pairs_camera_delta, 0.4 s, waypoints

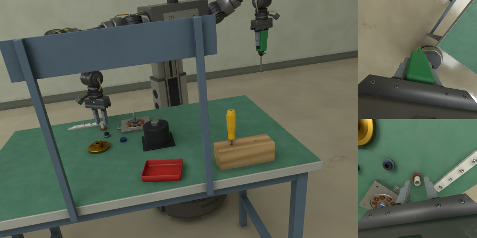R -354 12 1380, 10 91 40, -90 -9 43, 34. L 435 -402 1585, 10 91 40, -86 28 -42, 42. Base. Camera 575, -10 -91 -41

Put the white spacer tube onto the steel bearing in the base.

R: position x=+1 y=+12 z=+5 rotation rx=+0.1 ry=+0.5 rz=+0.2 | L: position x=+0 y=-1 z=+0 grip=-12 | base forward=+0 left=+0 turn_left=+0.0
